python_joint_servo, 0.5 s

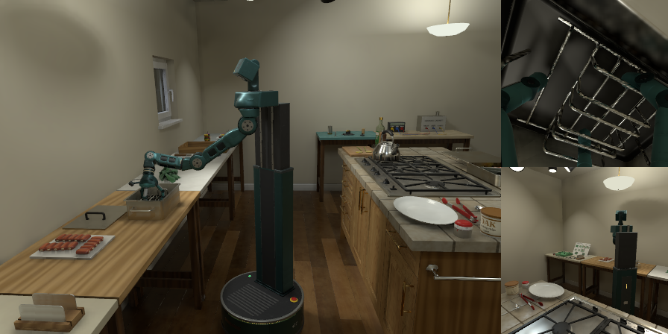R joints 45 49 54 38 -97 102, 511 -346 62, -3 -2 -100, -77 -64 4, 100, tips 0 -59 153, 50 29 153, -50 29 152. Torso joints 692. Base. Camera 1351 1314 685, -68 -69 -24, -71 70 -3
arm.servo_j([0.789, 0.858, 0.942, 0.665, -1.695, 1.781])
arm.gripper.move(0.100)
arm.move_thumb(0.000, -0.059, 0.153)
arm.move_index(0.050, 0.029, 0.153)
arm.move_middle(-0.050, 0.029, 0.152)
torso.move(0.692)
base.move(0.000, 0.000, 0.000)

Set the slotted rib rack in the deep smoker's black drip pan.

arm.servo_j([0.788, 0.856, 0.946, 0.665, -1.696, 1.781])
arm.gripper.move(0.110)
arm.move_index(0.057, 0.033, 0.153)
arm.move_middle(-0.057, 0.033, 0.153)
